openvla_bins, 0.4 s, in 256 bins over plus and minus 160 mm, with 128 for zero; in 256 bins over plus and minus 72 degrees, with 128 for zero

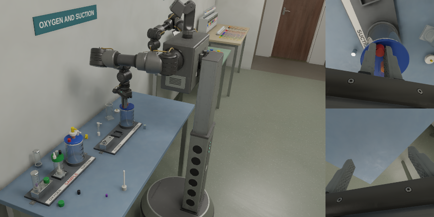R -75 -283 2216, -5 89 46, -50 -42 76, 98. L -253 -18 1906, -6 89 46, -63 -39 67, 15. Base. Camera 1052, 6 -89 -46

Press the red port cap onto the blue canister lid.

128 128 128 128 128 128 226 128 130 129 128 128 128 0 128 128 128
